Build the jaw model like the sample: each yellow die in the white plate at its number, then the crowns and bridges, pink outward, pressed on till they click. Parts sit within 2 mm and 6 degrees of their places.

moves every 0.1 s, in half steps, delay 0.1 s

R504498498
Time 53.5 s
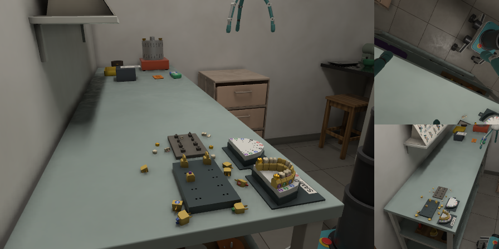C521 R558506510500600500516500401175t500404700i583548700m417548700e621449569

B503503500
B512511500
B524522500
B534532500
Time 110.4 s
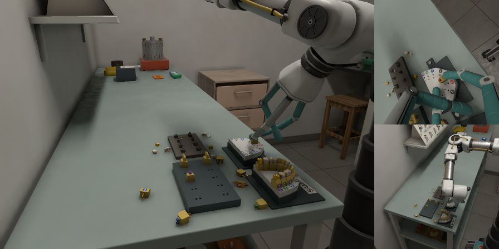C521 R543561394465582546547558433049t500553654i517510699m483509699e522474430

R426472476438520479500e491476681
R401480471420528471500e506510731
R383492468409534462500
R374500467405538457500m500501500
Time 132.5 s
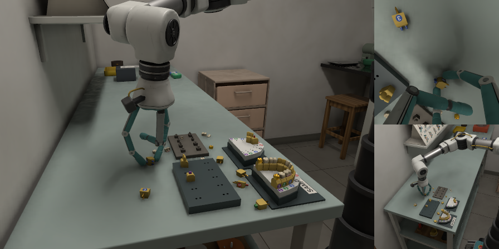C521 R481575382491599511446485583049t500553654i517509700m483510700e521479453

R503486499
R501480498
R501474498
R501468498
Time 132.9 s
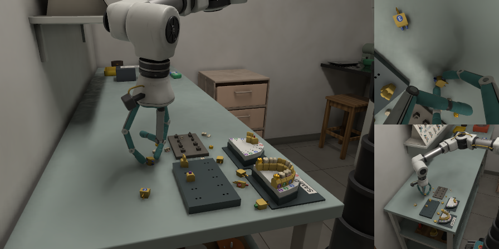C521 R481574382491599511446485583049t500553654i517509700m483510700e521479453

R503466499
R503472499
hold
hold
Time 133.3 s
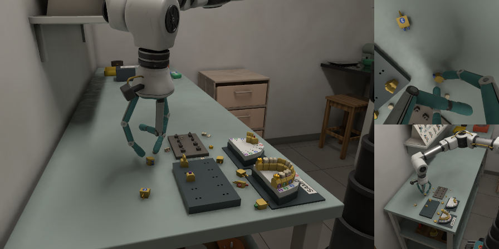C521 R481569382490599511446485583049t500553654i517509700m483510700e521476454

hold
hold
hold
hold
R502498497
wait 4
R502498497509500505500
R506498494518500513500
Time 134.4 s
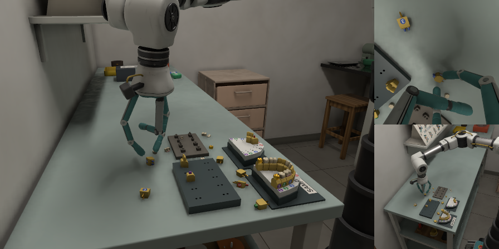C521 R481569382491599511446485583049t500553654i517509700m483510700e521476454

R508498491534500522500
R511500488548500529500
R512506484563500538500
R512510484573500546500
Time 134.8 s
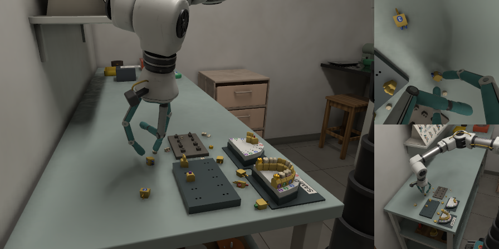C521 R481569382482595524448470580049t500553654i517509700m483510700e520474445

R512512484573500546500
R508512486565500544500
R508512491552500534500
R506514494538500526500
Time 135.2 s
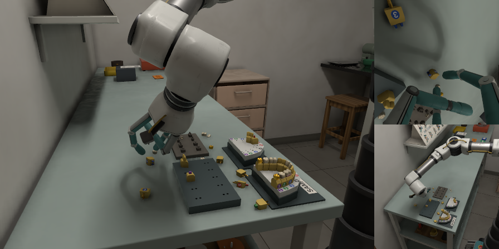C521 R481570382463574556459433562049t500553654i517509700m483510700e524475419

R505510496523500516500
hold
hold
hold
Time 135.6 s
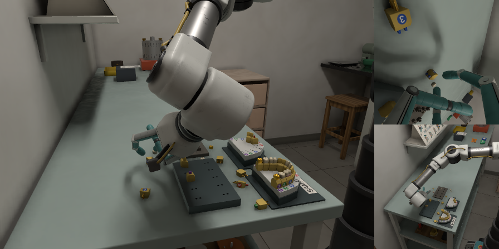C521 R481571382456559567467420550049t500553654i517509700m483510700e529480408

hold
R503512499
R504524500500502500500
R503532502
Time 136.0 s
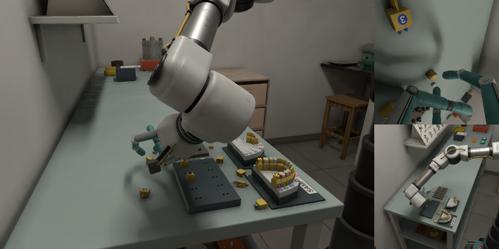C521 R481571382456559568468419549049t500553654i517509700m483510700e529481407

R502530501
R503522499
R503514499
R503508499
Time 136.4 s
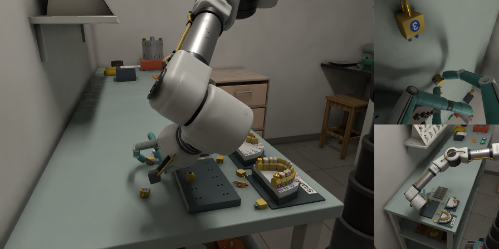C521 R481576382456559568468419549049t500553654i517509700m483510700e531484406

hold
R503502499
hold
hold
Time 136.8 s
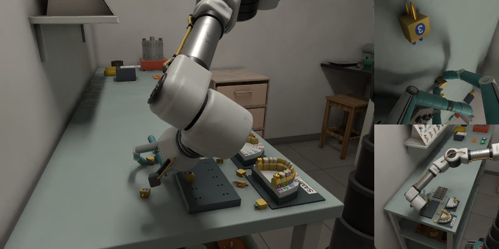C521 R481577382456559568468419549049t500553654i517509700m483510700e531485406

hold
Ri497498500m503498500
hold
Ri497498500
Ri496498500m503498500
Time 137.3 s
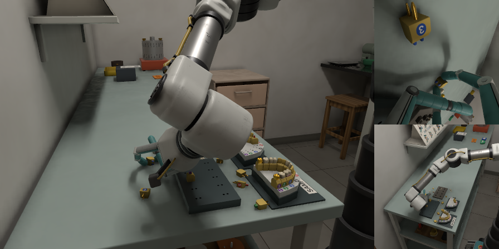C521 R481578382456559568468419549045t500553654i514508700m486508700e531485406

Ri496498500m503498500
Rm504498500
Ri495498499m504498499
Ri494497498m505498499
Rm506497498
Ri494497498
Rm507498498
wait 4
R503496499
R503494499
R503492499
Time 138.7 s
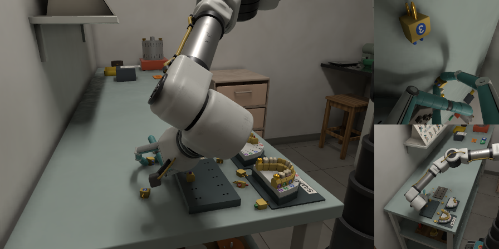C521 R481577382456559568468419549042t500553654i513507700m488507700e531485406

R501488498
R501482498
R501478498
R502470501
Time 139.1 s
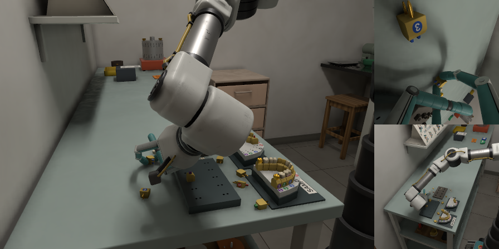C521 R481576382456559568468419549041t500553654i513505700m488506700e531484406

R502466501
R503472499
hold
hold
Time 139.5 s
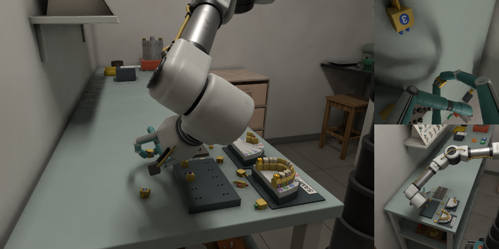C521 R481572383456559568468419549041t500553654i513505700m488506700e529481407

hold
R501496498
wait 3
R506480501492502502500
R513464505480506503500
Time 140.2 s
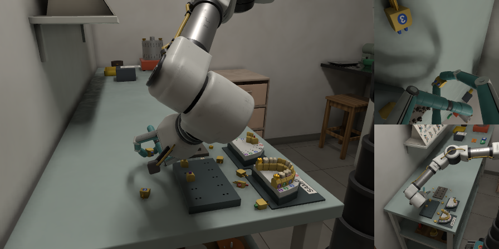C521 R481571382456559568468419549041t500553654i513505700m488506700e529481407

R524448511460516505500
R537444519440528505500
R550442526421542506500
R563444531408558503500
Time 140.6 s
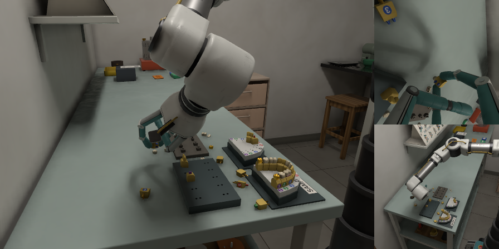C521 R485566383460571558475431568041t500553654i513505700m488506700e525474418

R572450534405572501500
R579456536408584500500
R588464536419596500500
R595470536432606503500e519518653
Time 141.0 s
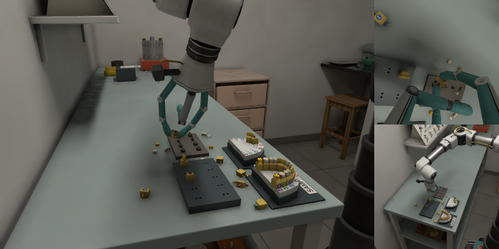C521 R496560387475593528507473596041t500553654i513505700m488506700e520469448

R601476532447612509500
R605482530456616516500
R609488530464616528500
R610494528467616538500
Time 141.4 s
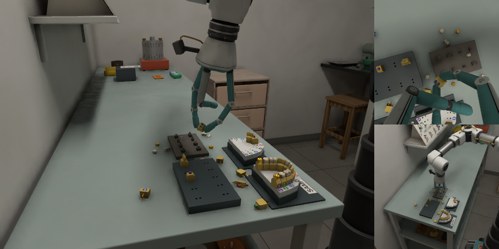C521 R511557391480597512560503580041t500553654i513505700m488506700e523471469

R609500530462610550500
R607504526457604556500
R596508525452590556500e498546483
R582510521451574550500e495532468
